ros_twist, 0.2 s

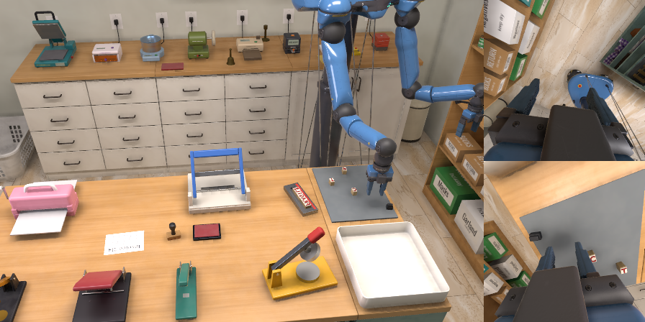R 594 -293 84, 0 -1 -100, -49 -87 1, 42. L 451 395 101, 0 0 -100, 0 -100 0, 94. Base. Camera 1580 -1397 1266, -72 36 -60, 44 90 0

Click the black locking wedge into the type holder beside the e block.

right_twist: {linear: {x: 0.128, y: 0.155, z: -0.010}, angular: {x: 0.00, y: -0.04, z: -0.27}}
right_gripper: {position: 0.042}
left_twist: {linear: {x: 0.000, y: 0.000, z: 0.000}, angular: {x: 0.00, y: 0.00, z: 0.00}}
left_gripper: {position: 0.094}
cmd_vel: {linear: {x: 0.000, y: 0.000}, angular: {z: 0.00}}
